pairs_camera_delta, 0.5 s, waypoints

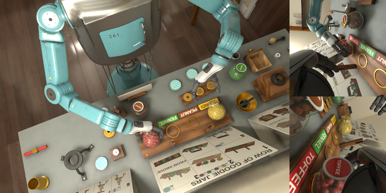R 26 187 947, 34 69 64, 93 -35 -13, 76, tips 15 2 125, 21 93 126, 4 93 125. L 255 -9 854, 25 83 49, 94 -32 6, 85, tips 16 3 124, 21 -97 125, 4 -97 126. Base. Camera 1853, -6 -35 -94

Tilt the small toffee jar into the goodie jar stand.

R: position x=+0 y=-1 z=-2 grip=+5 thumb thumb_x=+0 thumb_y=-3 thumb_z=+0 index index_x=+0 index_y=+3 index_z=+0 middle middle_x=+0 middle_y=+2 middle_z=+0 | L: position x=+62 y=+21 z=-24 rotation rx=-4.3 ry=-20.4 rz=-14.4 grip=+8 thumb thumb_x=-1 thumb_y=+4 thumb_z=+0 index index_x=+0 index_y=-5 index_z=+0 middle middle_x=+0 middle_y=-4 middle_z=+0 | base forward=+0 left=+0 turn_left=+0.0
